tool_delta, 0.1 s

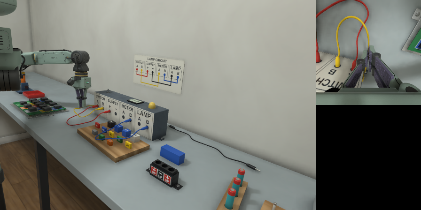R -375 324 1027, 4 100 -3, -90 5 44, 1. Base. Camera 392, 2 27 96, 100 -9 0

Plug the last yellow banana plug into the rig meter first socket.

R498507474498500492499 B500500500
